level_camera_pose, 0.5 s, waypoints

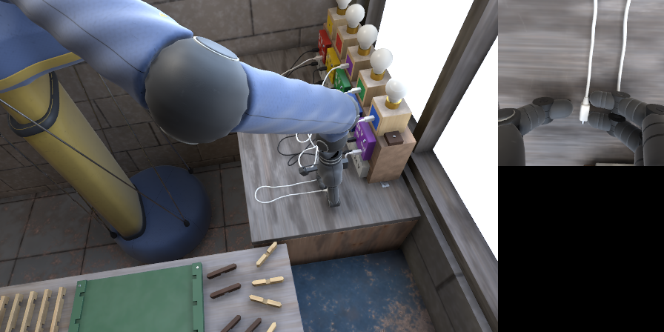R 157 894 529, 7 100 1, -9 0 100, 20, tips 0 -22 159, 15 20 160, -15 20 160. Camera 1683, -8 81 58, 100 10 0
R539724382507600501491500600020t500500500i500500500m500500500

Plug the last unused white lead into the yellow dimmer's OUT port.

R539725379506600500498500600020
